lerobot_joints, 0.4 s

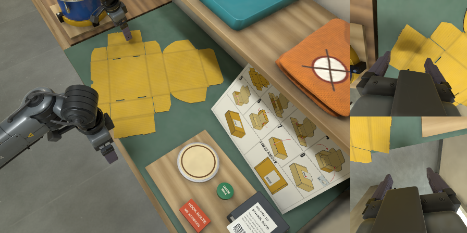R joints -26 13 -9 125 47 -100 -33, 265 -288 960, 0 0 -100, 0 -100 0, 94. L joints 35 15 -37 51 -49 -54 73, 570 196 863, 16 1 -99, -1 -100 -1, 94. Torso joints 622. Base. Camera 264 -652 1638, 28 41 -87, 83 -56 -1
{"right_j1.pos": -25.7, "right_j2.pos": 12.8, "right_j3.pos": -9.2, "right_j4.pos": 124.5, "right_j5.pos": 47.0, "right_j6.pos": -100.0, "right_j7.pos": -32.6, "right_grip.pos": 100, "left_j1.pos": 34.8, "left_j2.pos": 15.4, "left_j3.pos": -37.3, "left_j4.pos": 51.4, "left_j5.pos": -48.8, "left_j6.pos": -54.0, "left_j7.pos": 72.5, "left_grip.pos": 100, "t1.pos": 621.8, "forward.pos": 0.0, "left.pos": 0.0, "turn_left.pos": 0.0}

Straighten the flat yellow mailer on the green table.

{"right_j1.pos": -25.7, "right_j2.pos": 12.8, "right_j3.pos": -9.3, "right_j4.pos": 124.5, "right_j5.pos": 47.0, "right_j6.pos": -100.0, "right_j7.pos": -32.5, "right_grip.pos": 100, "left_j1.pos": 35.5, "left_j2.pos": 16.0, "left_j3.pos": -37.3, "left_j4.pos": 50.0, "left_j5.pos": -50.6, "left_j6.pos": -52.4, "left_j7.pos": 73.7, "left_grip.pos": 100, "t1.pos": 622.0, "forward.pos": 0.0, "left.pos": 0.2, "turn_left.pos": 0.0}
